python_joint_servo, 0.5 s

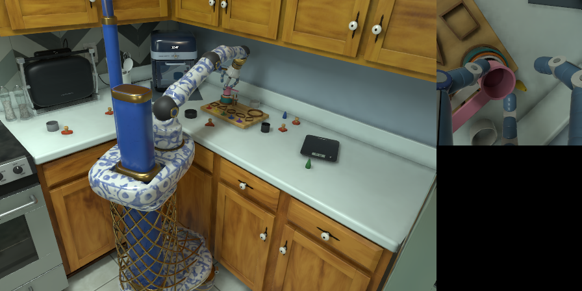R joints 15 58 9 41 20 76 -22, 722 -22 138, 18 42 -89, 97 7 23, 55, tips 0 -34 147, 35 21 146, -27 17 148. Torso joints 580. Base. Camera -1049 -700 795, 81 32 -50, 40 -92 4
arm.servo_j([0.260, 1.011, 0.157, 0.718, 0.342, 1.320, -0.375])
arm.gripper.move(0.055)
arm.move_thumb(0.000, -0.034, 0.147)
arm.move_index(0.035, 0.021, 0.146)
arm.move_middle(-0.027, 0.017, 0.148)
torso.move(0.580)
base.move(0.000, 0.000, 0.000)

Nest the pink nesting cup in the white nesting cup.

arm.servo_j([0.260, 1.017, 0.158, 0.718, 0.343, 1.322, -0.375])
arm.gripper.move(0.041)
arm.move_thumb(0.000, -0.031, 0.147)
arm.move_index(0.036, 0.021, 0.146)
arm.move_middle(-0.023, 0.012, 0.147)
base.move(0.000, 0.000, 0.001)
